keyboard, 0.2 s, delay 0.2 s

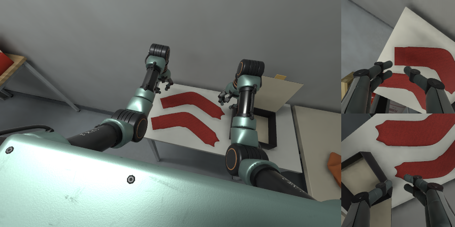R 283 621 384, 0 100 1, -75 0 66, 24, tips 0 -21 145, 12 20 146, -12 20 146. L -44 642 493, 0 100 0, 97 0 25, 23, tips 0 21 146, 12 -20 146, -12 -20 146. Base. Head 12 62. Camera 776, 0 88 47, 100 0 0

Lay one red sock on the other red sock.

R> f12 L> f13 x1
